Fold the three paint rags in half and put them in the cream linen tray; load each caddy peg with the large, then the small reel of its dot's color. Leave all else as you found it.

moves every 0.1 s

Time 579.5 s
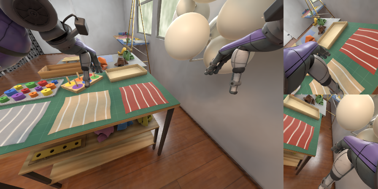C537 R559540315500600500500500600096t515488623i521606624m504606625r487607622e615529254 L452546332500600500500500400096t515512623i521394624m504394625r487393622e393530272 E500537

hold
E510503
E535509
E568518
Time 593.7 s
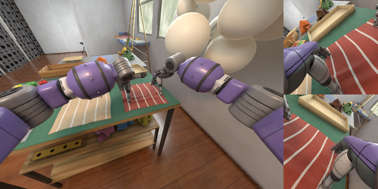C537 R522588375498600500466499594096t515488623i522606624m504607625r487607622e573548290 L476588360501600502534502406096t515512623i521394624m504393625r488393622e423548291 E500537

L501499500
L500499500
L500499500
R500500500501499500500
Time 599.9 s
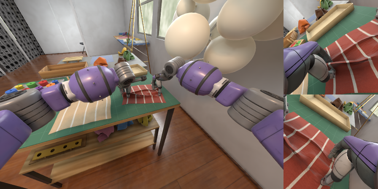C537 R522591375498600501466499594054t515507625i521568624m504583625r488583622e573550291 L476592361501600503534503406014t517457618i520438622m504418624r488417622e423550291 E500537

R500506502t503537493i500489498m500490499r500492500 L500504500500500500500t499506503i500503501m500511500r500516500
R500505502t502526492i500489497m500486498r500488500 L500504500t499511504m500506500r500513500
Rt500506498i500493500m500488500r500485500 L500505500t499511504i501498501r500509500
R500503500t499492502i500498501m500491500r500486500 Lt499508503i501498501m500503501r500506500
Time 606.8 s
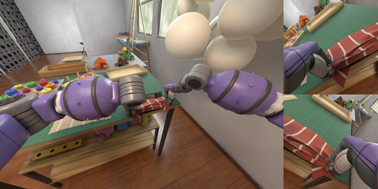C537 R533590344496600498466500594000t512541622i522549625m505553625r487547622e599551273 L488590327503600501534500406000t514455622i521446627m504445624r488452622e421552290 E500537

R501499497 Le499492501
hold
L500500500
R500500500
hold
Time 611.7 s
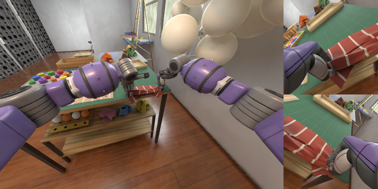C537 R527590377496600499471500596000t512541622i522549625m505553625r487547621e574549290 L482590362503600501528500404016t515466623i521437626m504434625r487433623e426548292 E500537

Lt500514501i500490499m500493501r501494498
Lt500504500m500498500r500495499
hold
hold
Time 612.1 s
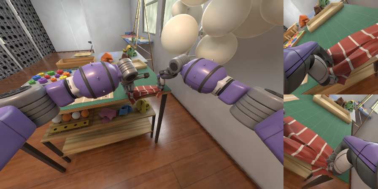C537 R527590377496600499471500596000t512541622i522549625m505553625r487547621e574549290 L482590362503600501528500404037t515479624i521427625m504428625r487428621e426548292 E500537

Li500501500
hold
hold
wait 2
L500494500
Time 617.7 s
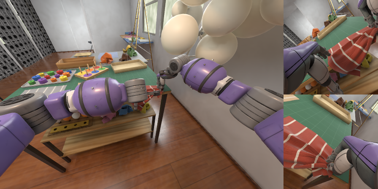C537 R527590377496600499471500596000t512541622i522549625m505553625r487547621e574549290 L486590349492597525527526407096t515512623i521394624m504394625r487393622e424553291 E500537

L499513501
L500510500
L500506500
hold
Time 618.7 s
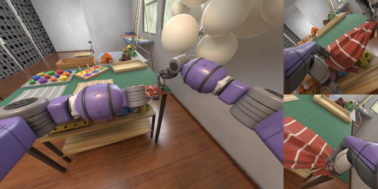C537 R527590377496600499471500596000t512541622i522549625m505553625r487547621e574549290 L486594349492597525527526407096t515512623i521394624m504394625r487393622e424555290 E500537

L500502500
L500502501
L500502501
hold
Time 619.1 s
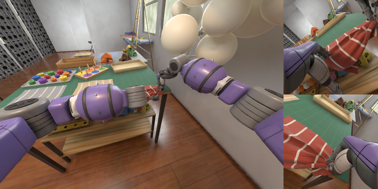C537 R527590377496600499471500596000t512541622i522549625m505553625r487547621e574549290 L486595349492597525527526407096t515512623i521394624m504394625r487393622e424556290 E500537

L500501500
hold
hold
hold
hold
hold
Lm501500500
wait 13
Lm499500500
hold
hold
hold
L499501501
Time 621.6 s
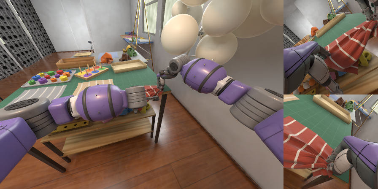C537 R527590377496600499471500596000t512541622i522549625m505553625r487547621e574549290 L486595349492596525527526407096t515512623i521394624m503393625r487393622e424556290 E500537

L499501502m501500500
L499502504
L499502506
L499502507
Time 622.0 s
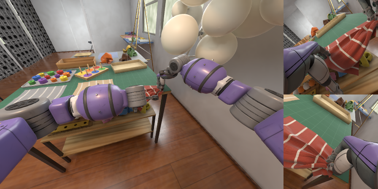C537 R527590377496600499471500596000t512541622i522549625m505553625r487547621e574549290 L486596351492596525527527408096t515512623i521394624m504395625r487393622e424556290 E500537

L499502509
L499502510
L499502510
L499502509m500498500
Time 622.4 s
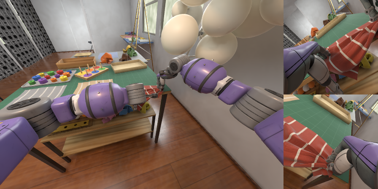C537 R527590377496600499471500596000t512541622i522549625m505553625r487547621e574549290 L485596355492596526527527408096t515512623i521394624m504395625r487393622e425556291 E500537

L499502510
L499502510
L499501509
L499502509
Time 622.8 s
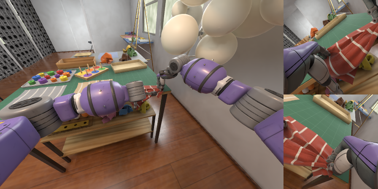C537 R527590377496600499471500596000t512541622i522549625m505553625r487547621e574549290 L485596358492596526527527408096t515512623i521394624m504394625r487393622e426556291 E500537

L498502510m500498500
L498502510
L499502510
L499502509m501498501
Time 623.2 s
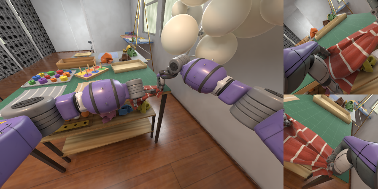C537 R527590377496600499471500596000t512541622i522549625m505553625r487547621e574549290 L485596362492596526527527408096t515512623i521394624m504394625r487393622e428556291 E500537

L499502509
L499502509m501498501
L499502508
L499503507m500498500
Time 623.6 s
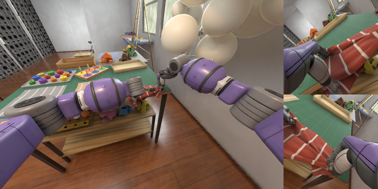C537 R527590377496600499471500596000t512541622i522549625m505553625r487547621e574549290 L484596366492596526527527408096t515512623i521394624m504393626r487393622e429555292 E500537

L499502505
hold
hold
L500502501m500499499
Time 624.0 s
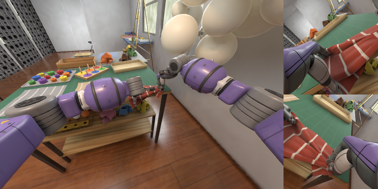C537 R527590377496600499471500596000t512541622i522549625m505553625r487547621e574549290 L484596367492596526527527408096t515512623i521394624m504393626r487393622e429555292 E500537

hold
hold
hold
hold
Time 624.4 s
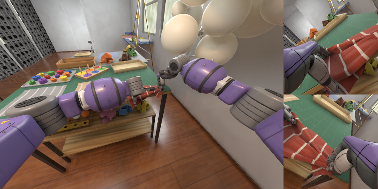C537 R527590377496600499471500596000t512541622i522549625m505553625r487547621e574549290 L484596367492596526527527408096t515512623i521394624m504393625r487393622e429555292 E500537

L500501501499500500500
L500501501498500499500m500500501
L500501501497500499500
L499501501496500499500
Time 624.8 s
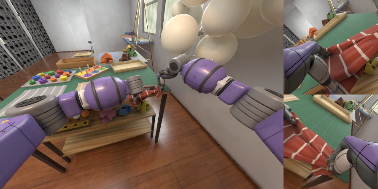C537 R527590377496600499471500596000t512541622i522549625m505553625r487547621e574549290 L484595367493597523527525407096t515512623i521394624m504393625r487393622e430555292 E500537

L499500502494500498500
L500500502493500498500
L500501503493500498500
L500501503493500498500
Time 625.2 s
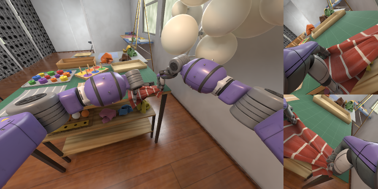C537 R527590377496600499471500596000t512541622i522549625m505553625r487547621e574549290 L484594367495599516528517406096t515512623i521394624m503394625r487393622e431554293 E500537

L499502503493500498500m501500500
L499502504492500497500m501499500
L500502504492500497500
L500502504492501497500
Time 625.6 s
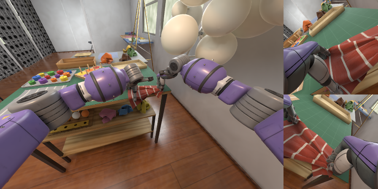C537 R527590377496600499471500596000t512541622i522549625m505553625r487547621e574549290 L484593368498600507529508405096t515512623i521394624m503396625r487393622e433552294 E500537

L500502504491501497500m502496501
L500502505490501497500
L501503505490501497500m503494500
L501503505491501497500m503492500
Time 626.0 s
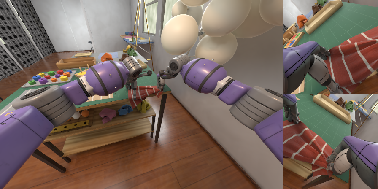C537 R527590377496600499471500596000t512541622i522549625m505553625r487547621e574549290 L484591370501600497529497404096t515512623i521394624m502399626r487393622e436550295 E500537

L501504506491501497500m504490500
L502505507492501497500m504488499
L502506509494501497500m505486499
L502507510m505484498
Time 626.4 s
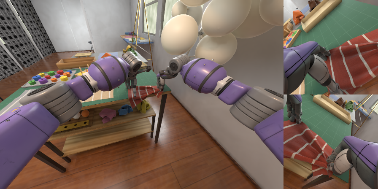C537 R527590377496600499471500596000t512541622i522549625m505553625r487547621e574549290 L484590372503599490529489405096t515512623i521394624m503401626r487393622e441547296 E500537

L502507512m506482498
L502508514m505481497
L502508514m505479497
L501508511m504478497
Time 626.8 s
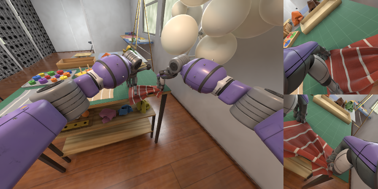C537 R527590377496600499471500596000t512541622i522549625m505553625r487547621e574549290 L485590377503599489529489405096t515512623i521395624m505399626r487393622e447546297 E500537

L500508508m504478496
L500508505m503478496
Lm502478495
L499508502497501499500i499499499
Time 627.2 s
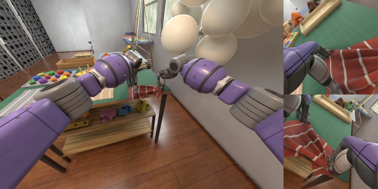C537 R527590377496600499471500596000t512541622i522549625m505553625r487547621e574549290 L485590378503599490529489405096t515512623i521394624m506393626r487393622e449545297 E500537

Li500499500
L499508501m501482495
Lm500484495
Lm499486496
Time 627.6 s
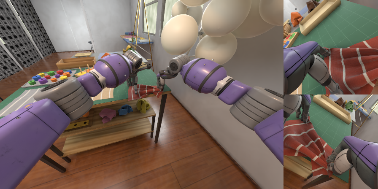C537 R527590377496600499471500596000t512541622i522549625m505553625r487547621e574549290 L485590378503599489528489405096t515512623i521393624m506386624r487393622e450545297 E500537

Li500501500m499488496
Lm499492498
Lm499493498
Li500502501m498496499
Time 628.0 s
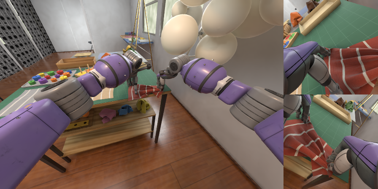C537 R527590377496600499471500596000t512541622i522549625m505553625r487547621e574549290 L486590378503599489528489405096t515512623i521394624m505387624r487393622e450545297 E500537

L498503500498500500500t500495501i500511502m499510501r500506500
R499502502 L498498500499500500500t500489501i500517501m499518501r500512500
R499501503 L498490498501500500500t500485501i500514501m499518502r500511500
R499500503 L500481496503500500500t500487500i500510500m499513501r500511500
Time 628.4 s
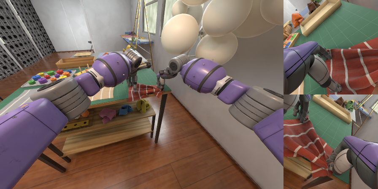C537 R527590377496600499471500596000t512541622i522549625m505553625r487547621e573549290 L485587377503600491528491404077t515499625i521410625m504404625r487405622e448544296 E500537

R499500502 L500480494506500501500t500489500i500511500m500512500r500511500
R499501502 L501486491508501502500t500489500i500511500m500512500r500511500
R499501502 L501492487509502503500t500489500i500509500m500512500r500512500
R499500502 L503493483511502503500t500497500m500511500r500505500
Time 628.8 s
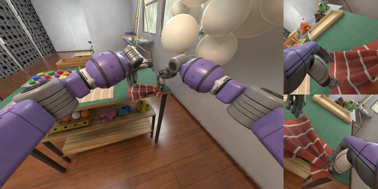C537 R527590378496600499471500596000t512541622i522549625m505553625r487547621e572548291 L485581373499600504526504404051t515486624i521422626m504418625r487419622e439545296 E500537

L504494480512501503500t500498500m500505500r500505500e477504495
R500500501 L504495477512501503500t500497500m500504500r500503500
R500501501 L504496477512502504500i500503500m500500499
R500501501 L505498477512502504500t501489499i500507499m500503500
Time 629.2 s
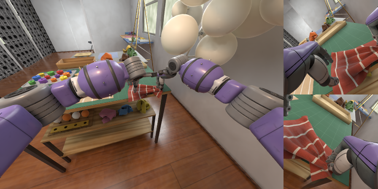C537 R527591379496600499471500596000t512541622i522549625m505553625r487547621e571548291 L487579365495598522524522405045t515484624i521424626m504423625r487422622e430548293 E500537

R500500501 L505499479512501503500t500499500i500501500m500501500
L504501481512501503500i500497500
R499500501 L504502483512501503500i500496500
L503504484511501503500e495504498
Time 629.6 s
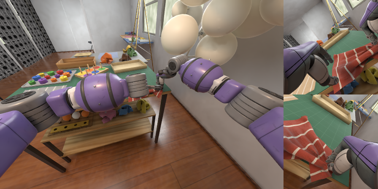C537 R527590379496600499471500596000t512541622i522549625m505553625r487547621e571548291 L488579357491591540521541411043t515482624i521424625m504424625r487423622e426551292 E500537

R499500501 L503506485511501503500
R500500501501500500500 L503507485512501503500
R500500501 L503510485512501503500
R500501501501500500500 L503512485512501503500
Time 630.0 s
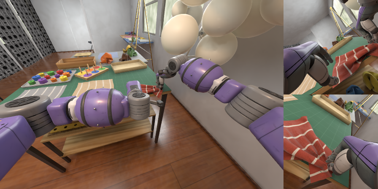C537 R527590380496600500471499596000t512541622i522549625m505553625r487547621e571548291 L490582350488581558517559421043t515482624i521424625m504424625r487423622e425554291 E500537

L503514486512501503500
R500500501501500500500 L503515487512501503500
L503515488511500502500e505511498
R500501500501501500500 L503514489509500501500e506509499
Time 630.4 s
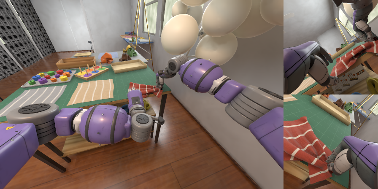C537 R526590380496600501471498596000t512541622i522549625m505553625r487547621e571549291 L491588345486569571514572433043t515482624i521424625m504424625r487423622e426560289 E500537

L502512492508500502500
R500500500501500500500 L501509495506500502500
L501506497
L501503499501500500500
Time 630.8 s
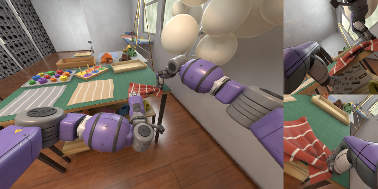C537 R526590380496600502472497596000t512541622i522549625m505553625r487547621e572549291 L491591343485563576512577438043t515482624i521424625m504424625r487423622e428563289 E500537

hold
L500500500
hold
L498501501
L497503503
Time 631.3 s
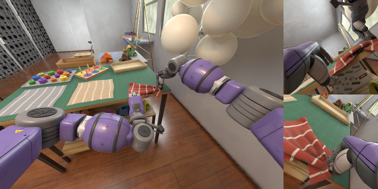C537 R526590380496600502472497596000t512541622i522549625m505553625r487547621e572549291 L491591343485563576513578438043t515482624i521424625m504424625r487423622e428564289 E500537

L496505505501499500500
L495507506501498500500
L494508508501497501500
L494507511501497501500
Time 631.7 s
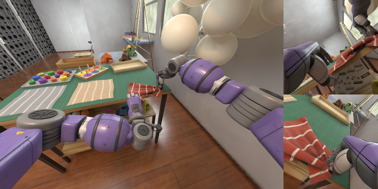C537 R526590380496600502472497596000t512541622i522549625m505553625r487547621e572549291 L488594347482562576514579440043t515482624i521424625m504424625r487423622e428565288 E500537

L494505512500497500500
L493503513500497500500
L493502512500498500500e500496501
L494501512500498500500
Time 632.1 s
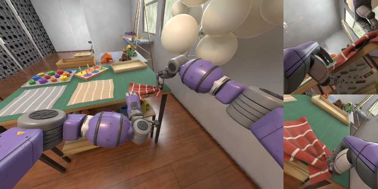C537 R526590380496600502472497596000t512541622i522549625m505553625r487547621e572549291 L486596352479562576516579440043t515482624i521424625m504424625r487423622e428565288 E500537

L496500510
R500501500 L497501507
L498500504
hold
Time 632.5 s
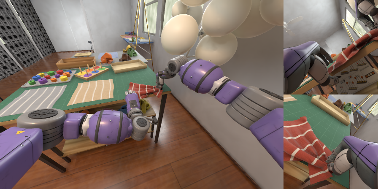C537 R526591380496600502472497596000t512541622i522549625m505553625r487547621e572549291 L484596355478562576517579441043t515482624i521424625m504424625r487423622e428565288 E500537

hold
Lt500499500r500501500
Lt500494500i500505500m500505500r500506500
hold
Lt500495500r500506500
Lt500496500i500504500m500505500r500506500
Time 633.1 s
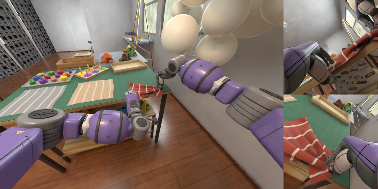C537 R526591380496600502472497596000t512541622i522549625m505553625r487547621e572549291 L484596355478562576517579441034t515477624i521428625m504428625r487428622e428565288 E500537

Lt500496500i500504500r500506500
Lt500496500i500504500m500505500r500506500
Lt500495500i500504500m500505500r500506500
Lt500495500i500504500m500505500r500506500
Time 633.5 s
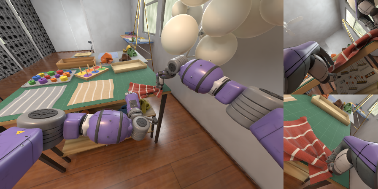C537 R526591380496600502472497596000t512541622i522549625m505553625r487547621e572549291 L484596355478562576517579441024t515472625i521433625m504434625r487436622e428565288 E500537

Lt500495500i500504500m500505500r500506500
Lt500495500i500504500m500505500r500506500
Lt500495500i500504500m500505500r500506500
Lt500495500i500505500m500505500r500506500
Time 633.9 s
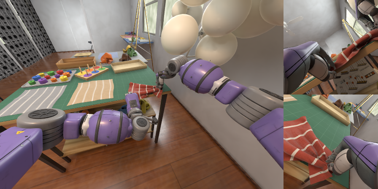C537 R526591380496600502472497596000t512541622i522549625m505553625r487547621e572549291 L484596355478562576517579441012t515466625i521438625m504440625r487444622e428565288 E500537

Lt500495500i500505500m500505500r500506499
Lt499495500i500505500m500505500r500506499
Lt499495500i500505500m500505500r500506500
Lt500495500i500505500m500505500
